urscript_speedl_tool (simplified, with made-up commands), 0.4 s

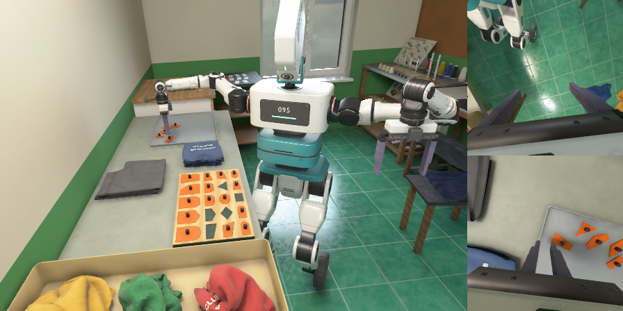R -406 666 1619, 0 100 -1, -23 1 97, 27. L 504 515 845, 0 100 0, 100 0 -6, 128. Base. Camera 1529, -2 46 89, 100 4 0

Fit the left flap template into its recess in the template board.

right: speedl(in_tool([-0.012, 0.122, 0.079, 0.00, 0.00, 0.06]), a=5)
right: rq_move(202)
left: speedl(in_tool([0.000, 0.000, 0.000, 0.00, 0.00, 0.00]), a=5)
left: rq_move(0)
set_base([0.000, 0.000, 0.000])
